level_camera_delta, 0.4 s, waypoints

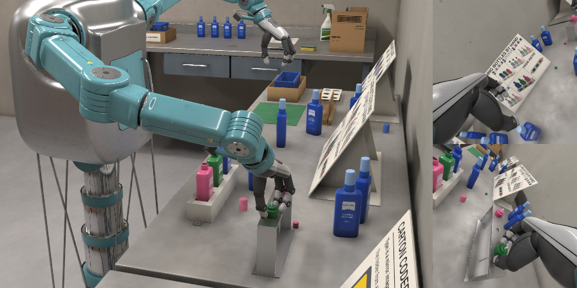R 111 511 1003, 0 100 1, 72 -1 69, 29, tips 15 26 124, 21 69 125, 4 69 125. L 190 341 1712, 0 100 0, -85 0 52, 48, tips 15 -15 124, 21 -78 125, 4 -78 125. Base. Camera 649, 0 34 94, 100 1 0

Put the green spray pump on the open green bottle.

R500500500500500500491t500503500i500494500m500494500
